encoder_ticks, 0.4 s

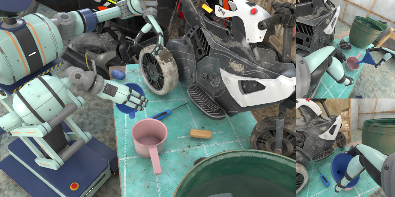R joints 90 28 -74 104 -116 61 -93, 569 67 299, -3 62 -79, 99 9 4, 96, tips 15 -14 122, 21 109 122, 4 109 124, -12 106 122. L joints 74 77 -43 112 106 -73 64, 478 282 359, -9 -73 -67, -97 -10 23, 66, tips 15 -6 124, 21 -87 125, 4 -88 125, -12 -88 122. Torso joints 198. Camera 1019 -464 931, -42 60 -68, 81 58 1
3076,2362,1207,3228,728,2745,995,96,15,-14,122,21,109,122,4,109,124,-12,106,122,2891,2922,1564,3324,3259,1213,2774,66,15,-6,124,21,-87,125,4,-88,125,-12,-88,122,198

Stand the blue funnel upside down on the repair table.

2974,2468,1281,3342,689,2620,1103,92,15,-5,125,21,103,124,4,106,124,-12,105,122,2816,2921,1563,3368,3294,1372,2883,53,15,-13,124,21,-79,125,4,-80,125,-12,-80,122,198
